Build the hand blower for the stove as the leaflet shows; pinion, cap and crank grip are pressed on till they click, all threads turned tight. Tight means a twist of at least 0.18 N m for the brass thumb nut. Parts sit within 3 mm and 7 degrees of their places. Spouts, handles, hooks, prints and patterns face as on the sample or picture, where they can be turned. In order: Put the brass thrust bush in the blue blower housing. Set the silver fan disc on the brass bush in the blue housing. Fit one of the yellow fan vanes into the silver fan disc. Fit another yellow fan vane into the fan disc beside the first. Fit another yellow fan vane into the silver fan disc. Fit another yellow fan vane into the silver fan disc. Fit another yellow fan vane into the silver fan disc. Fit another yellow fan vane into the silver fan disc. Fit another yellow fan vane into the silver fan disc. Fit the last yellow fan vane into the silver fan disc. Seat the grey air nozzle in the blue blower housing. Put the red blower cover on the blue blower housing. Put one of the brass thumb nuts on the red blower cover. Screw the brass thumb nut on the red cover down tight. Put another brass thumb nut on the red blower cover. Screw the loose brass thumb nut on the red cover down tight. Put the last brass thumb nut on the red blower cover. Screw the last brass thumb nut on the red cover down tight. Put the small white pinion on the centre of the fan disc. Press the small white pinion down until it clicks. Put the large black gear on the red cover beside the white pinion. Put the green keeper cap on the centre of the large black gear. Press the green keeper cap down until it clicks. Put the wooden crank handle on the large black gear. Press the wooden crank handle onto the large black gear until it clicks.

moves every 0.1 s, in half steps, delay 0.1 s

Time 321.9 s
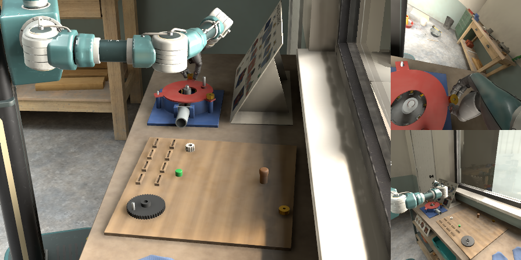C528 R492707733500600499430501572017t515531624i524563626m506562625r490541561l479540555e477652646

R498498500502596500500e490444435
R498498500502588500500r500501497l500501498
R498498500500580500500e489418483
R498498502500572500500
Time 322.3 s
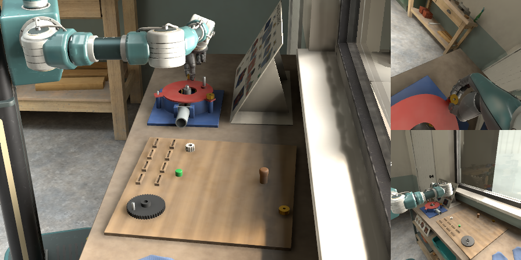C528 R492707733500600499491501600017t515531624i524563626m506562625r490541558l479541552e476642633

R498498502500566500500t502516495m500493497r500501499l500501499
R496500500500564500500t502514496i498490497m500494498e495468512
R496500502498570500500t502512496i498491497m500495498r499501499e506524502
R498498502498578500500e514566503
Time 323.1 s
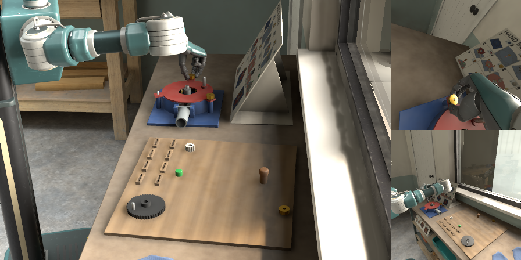C528 R492707733499600500584501555017t514530624i525562626m506561625r489543556l478542551e476638639

R498498502498608500500t506516496i498491497m499494498
R498498502498608500500t508518494i498491497m499493497e495508598
R498498504498608502500t509521494i498490497m499492497e489504599
R498498504498610502500
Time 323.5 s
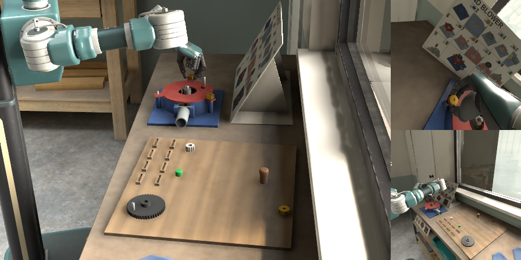C528 R492706733500600501599500483017t510530624i524561625m506561625r489543556l478542551e477639657

R500498504498610500500t512520494e484524583
R500498504498610500500t515519494e483542571
R500498502498600502500e484536557
R498500500500578502500m500489495e487516545
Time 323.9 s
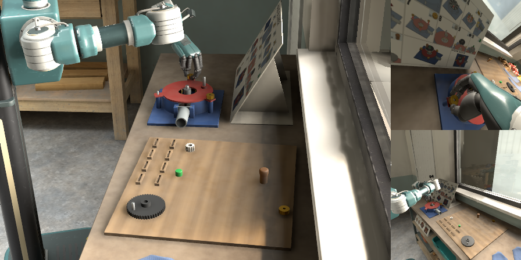C528 R492706734501600501560500420016t511530624i525560625m505563626r489543556l478542551e474644673

R496500500500552500500e488492529
R492500497500526500500t504518494i497491497m500485494
Rt501518494
Rt494512496m500485494
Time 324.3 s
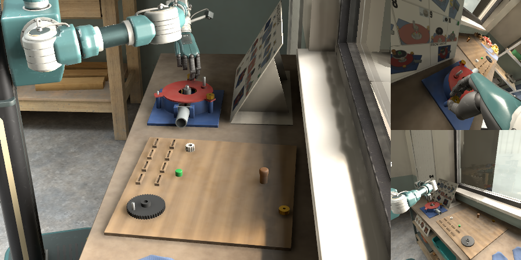C528 R493706734502600500523499403007t524537622i524556624m505563625r489543556l478542551e472645680

Rt493511496
Rt492512496
Rt491512496i499494498
hold
Rt490512495i499495498
hold
Rt488512495
R488500503
Rt493507498i500497499m500492497
Rt500501500i500499500m500499500
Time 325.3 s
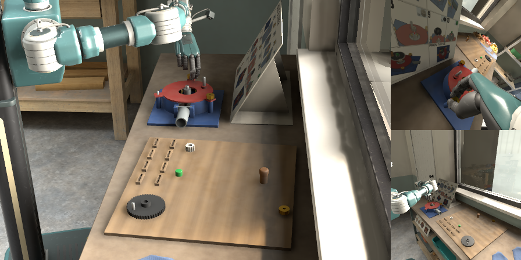C528 R494706733502600500522500403007t523537623i523555624m506562625r489543556l478542551e472645679

Rt500499500i500501500m500501500
Rt499498500i499502500m500501500
Rt498498500i499501499m500501499
Rt498497500i499501499m500502499
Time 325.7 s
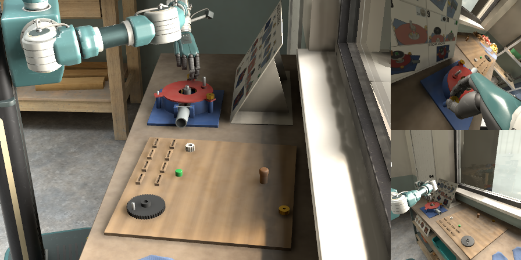C528 R493706733502600500523500403012t526535623i524559625m506564626r489543556l478542551e472645680

Rt494490501i500509500m500507499r500498502l500499501
Rt490485501i500514500m500510500r500498506l501498505
Rt488485501i500514500m500506500r500499505l501497505
Rt494494500i500505500r500500503l500499504
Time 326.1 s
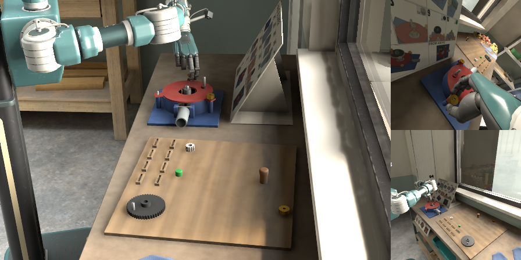C528 R492706734501600500523500403033t518523624i523571625m506572625r490541559l478541554e472645680

Rt499500500r500500505l500500503
Ri500498500
Rr501499503
Rr500500502l501500501
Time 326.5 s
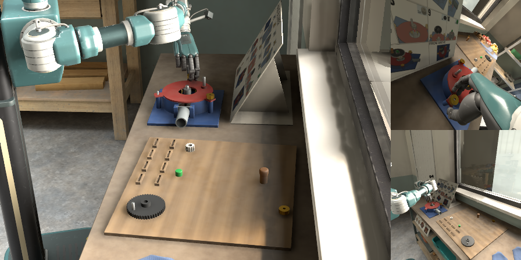C528 R492706734501600500523500403037t515521624i523573625m506573625r490540565l478540558e472645680

Rt500501500r500500501
hold
R498496500l500499501
R498490500
R500480498t500499500m500501500e498480500
R501468490e500470494
